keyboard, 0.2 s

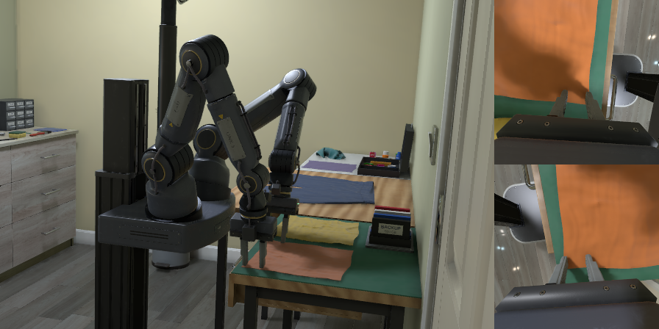R 40 490 1457, 5 98 17, 96 0 -29, 34. L 106 490 1672, -5 98 -17, -96 0 29, 34. Base. Camera 1305, 1 16 99, 100 -5 0

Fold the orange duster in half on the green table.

R> f1 x5 L> f1 x5
